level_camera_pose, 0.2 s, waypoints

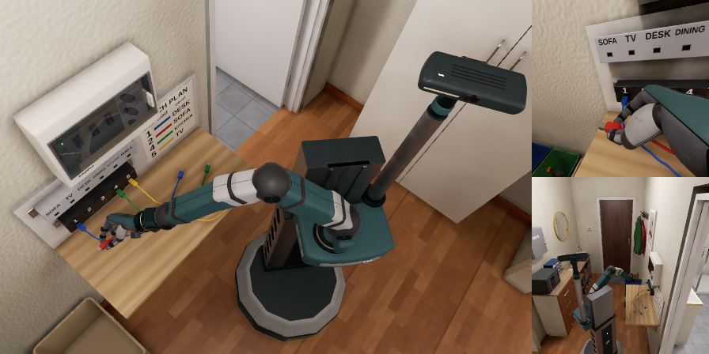R -365 1232 422, -51 67 -54, -73 0 69, 4, tips 16 32 124, 16 57 125, 7 45 63. Base. Camera 1373, 9 87 48, 99 -11 0
R409808356449567446427500569004t500500500i500500500m500500500 B500500500

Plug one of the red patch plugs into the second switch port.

R409808355449566446427500569000t501512497i502487495m500500501 B552498457
